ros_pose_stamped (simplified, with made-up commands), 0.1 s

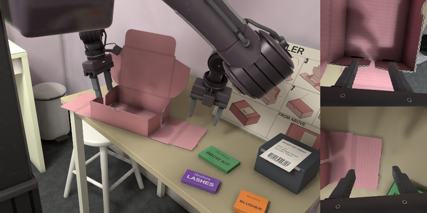R 452 -86 83, 3 22 -98, 55 -82 -16, 68. L 293 251 80, 10 -18 -98, -91 -42 -1, 57. Base. Camera -184 -638 551, 57 68 -47, 78 -62 5
right_pose: {position: {x: 0.4517, y: -0.0863, z: 0.0826}, orientation: {x: -0.952, y: -0.287, z: -0.047, w: 0.099}}
right_gripper: {position: 0.0680}
left_pose: {position: {x: 0.2926, y: 0.2508, z: 0.0802}, orientation: {x: 0.839, y: -0.534, z: 0.092, w: 0.051}}
left_gripper: {position: 0.0566}
base: {forward: 0.0000, left: 0.0000, turn_left: 0.000}

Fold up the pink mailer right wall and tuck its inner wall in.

right_pose: {position: {x: 0.4705, y: -0.1191, z: 0.0599}, orientation: {x: -0.962, y: -0.269, z: -0.021, w: 0.043}}
left_pose: {position: {x: 0.2881, y: 0.2509, z: 0.0687}, orientation: {x: 0.840, y: -0.533, z: 0.087, w: 0.055}}
left_gripper: {position: 0.0591}
